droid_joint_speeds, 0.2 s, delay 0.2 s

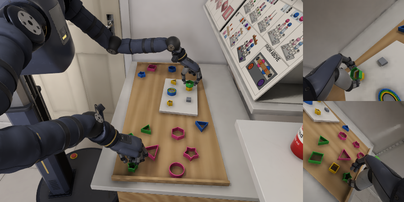R joints 30 85 -85 134 -3 -49 91, 325 -312 64, 0 0 -100, 100 3 0, 28, tips 14 25 125, 24 68 125, 6 69 125, -10 40 66, -21 39 59. L joints 36 13 -30 75 21 -64 10, 652 123 70, 0 0 -100, -96 27 0, 34, tips 15 -21 124, 24 -70 125, 7 -71 125, -10 -42 56, -22 -42 51. Torso joints 758. Base. Camera 336 -756 660, 10 78 -62, 99 -13 0

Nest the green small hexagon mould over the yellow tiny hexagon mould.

[0.00, 0.00, 0.00, 0.00, 0.00, 0.00, 0.00, 0.71, 0.000, 0.000, 0.000, 0.000, 0.000, 0.000, 0.000, 0.000, 0.000, 0.000, 0.000, 0.000, 0.000, 0.000, 0.000, -0.02, -0.01, -0.01, -0.08, -0.01, 0.09, -0.02, 0.80, 0.000, 0.000, 0.000, 0.000, 0.000, 0.000, 0.000, 0.000, 0.000, 0.000, 0.000, 0.000, 0.000, 0.000, 0.000, 0.000, 0.000, 0.000, 0.00]
